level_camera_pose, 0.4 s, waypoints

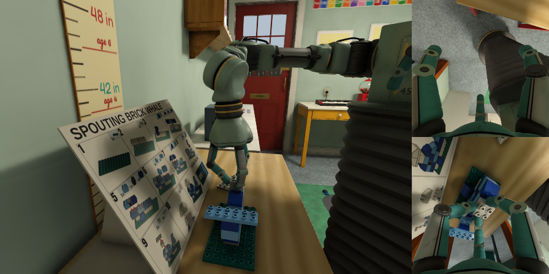R 66 231 459, 11 99 -2, 97 -11 -21, 24, tips 0 -15 142, 22 8 145, -20 7 145. L 362 9 308, 0 100 0, -53 0 85, 142, tips 0 82 147, 71 -41 147, -71 -41 147. Base. Camera 334, 0 27 96, 100 0 0
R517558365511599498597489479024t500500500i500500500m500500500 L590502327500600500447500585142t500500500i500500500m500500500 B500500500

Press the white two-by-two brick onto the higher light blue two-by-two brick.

R517560365511599498597489479008t500504499i483496493m516496493
